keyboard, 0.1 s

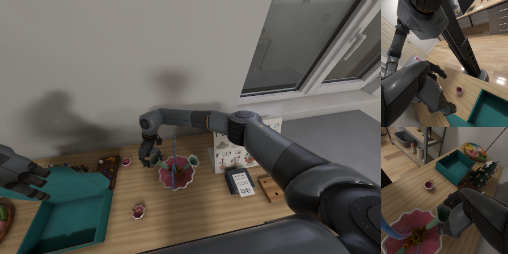R -168 583 304, 38 93 -4, -86 33 -39, 35, tips 16 20 123, 26 74 124, 6 69 124, -14 43 56. L -427 382 120, 0 100 -1, -96 0 29, 47, tips 17 -3 124, 27 -89 125, 6 -44 75, -13 -40 66. Base. Head -10 48. Camera 798, 0 74 67, 100 0 0

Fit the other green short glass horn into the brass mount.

R> d2 f2 x15 L> x1
